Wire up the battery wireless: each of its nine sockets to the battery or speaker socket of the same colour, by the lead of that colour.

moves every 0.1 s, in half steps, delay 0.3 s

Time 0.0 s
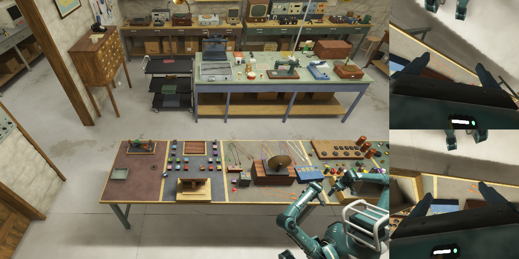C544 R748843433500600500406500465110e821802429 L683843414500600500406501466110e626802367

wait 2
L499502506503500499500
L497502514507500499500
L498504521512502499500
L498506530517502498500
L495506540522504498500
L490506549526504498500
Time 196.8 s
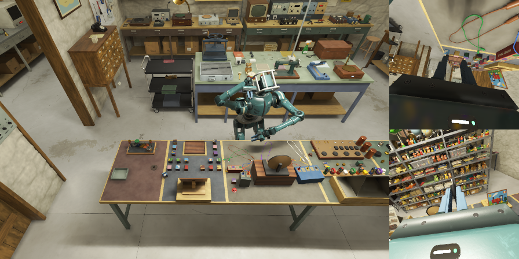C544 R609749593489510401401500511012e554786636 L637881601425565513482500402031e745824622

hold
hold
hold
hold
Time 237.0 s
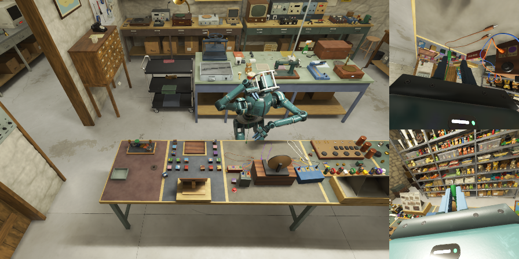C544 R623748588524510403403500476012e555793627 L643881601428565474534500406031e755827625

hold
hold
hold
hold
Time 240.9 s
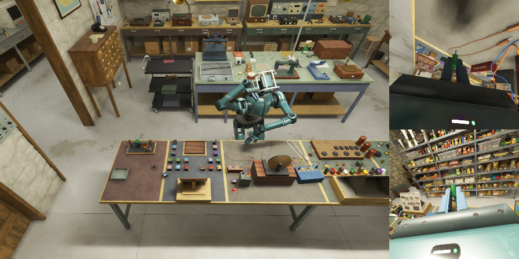C544 R623748588524510403403500476012e555793627 L622889596437577488534513407011e727828618

L520480483528448503500e505466503
L521482482528446503500e505470503
L521484482528444503500e505478503
L521488482527444505500e507482504
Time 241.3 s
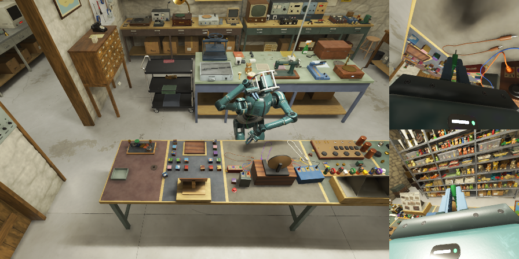C544 R623748588524510403403500476012e555793627 L624887594440579484554524420011e728824618

L523488482525444508500
L523490482525444508500
L524490481525442508500
L522492480522442509500
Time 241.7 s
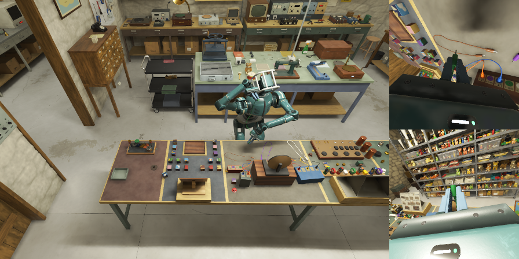C544 R623748588524510403403500476012e555792627 L629883590446581476580540455011e729818619

L521494482521442511500
L524494481520442513500
L525496482519444515500
L524498481518442514500
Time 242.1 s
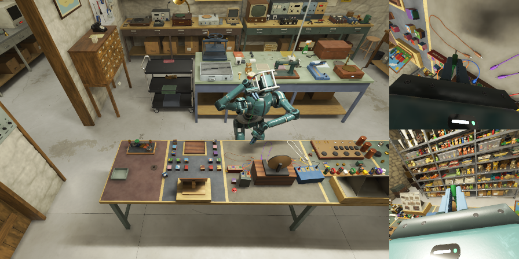C544 R623748588524510403403500476012e555792627 L634881586453582469587550500011e731816619

L524498481517442515500
L524498481516442517500e506498501
L524500481516442517500
L524500481513442518500
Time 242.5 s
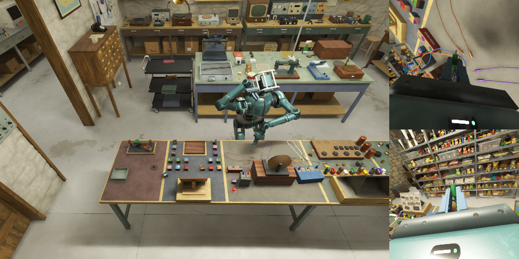C544 R623748588524510403403500476012e555792627 L639880582459583462571555544011e732816620

L524502481512442520500
L524504481512444520500
L524508481511444522500
R501506498503500499500 L524510481510442523500
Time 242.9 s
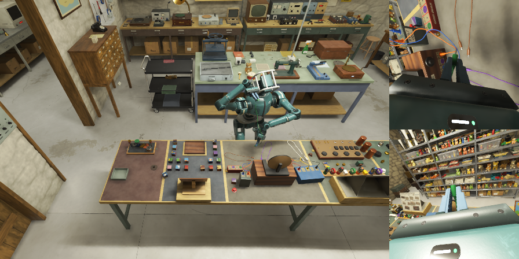C544 R623748588524510403403500476012e555792628 L644880577467583455537555575011e734817620

R505524491511498501500 L525514482509442525500
R508546484520496501500 L525520482509444527500
R514576473531496500500 L525524482508444529500e507526499
R519602463542494502500 L524526481506444528500
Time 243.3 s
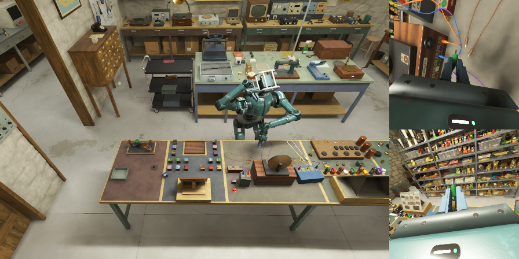C544 R623749587524511404403500476012e555792627 L650880573474582449493551586011e735820619

R524616458546494503500 L523526482503444529500
R523618460546494503500e500524482 L523528482503444529500
R524618463546494503500e500524482 L522532484501444528500
R524616463543496504500e505526478 L520538483499446529500
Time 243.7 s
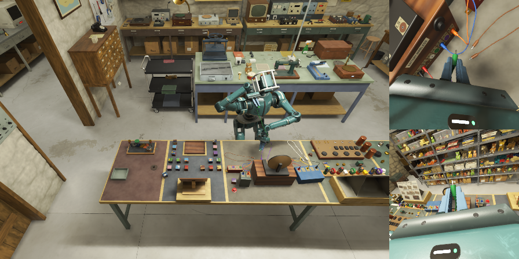C544 R627765582527532409404505473012e555796624 L655885569481580444449541575011e736825619

R524616463543496504500e511526474 L520544483499446529500
R524616463545496505500e515526472 L523550482498446530500
R521612464545496505500e518524469 L521556482495448531500
R519606467543498504500e523522469 L520558474496452529500
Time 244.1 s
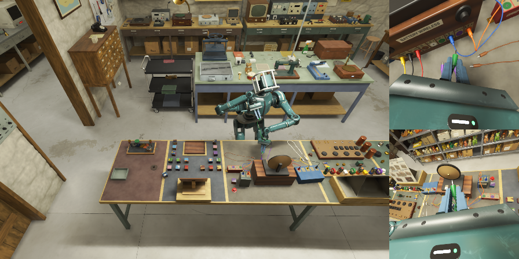C544 R632791573529561427405512472012e555802620 L660892565489578438415525547011e737835619

R516584474534498504500e520518474 L512548464497470519500
R512560481525498504500 L504534457498486508500
R507534490516500504500 L499520468
R502516496508500502500 L498508483
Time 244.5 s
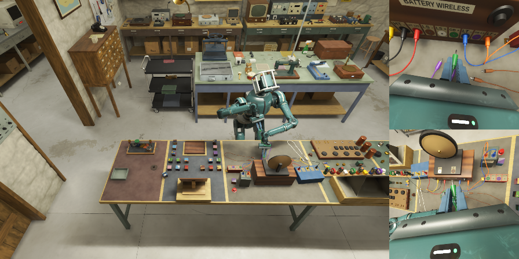C544 R637816565528583452405518475012e559807613 L665904561497575434401504509011e736848621

R501506498 L499502493
R501504498 L499502497
R500502500500500500500
L500500500
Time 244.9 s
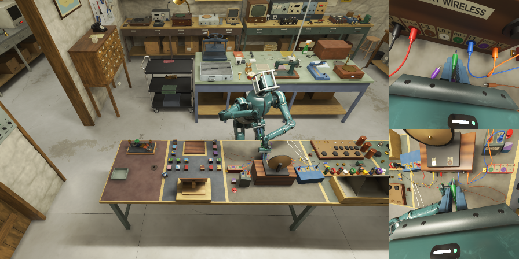C544 R638825562527590464405519477012e562809610 L665909554499574433400501503011e732851622

hold
hold
L500500491
L499502481
L499502477
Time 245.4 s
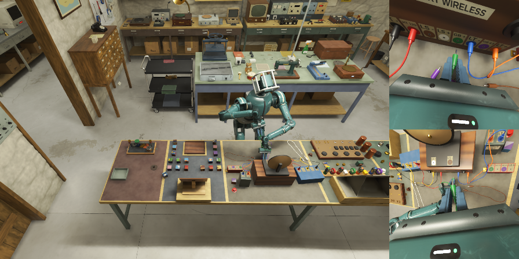C544 R638826562527590465405519476012e562809610 L665910553498574433400501503011e732851622

L500502478502498501500
L500500482
L498500486500500500500
L500500487
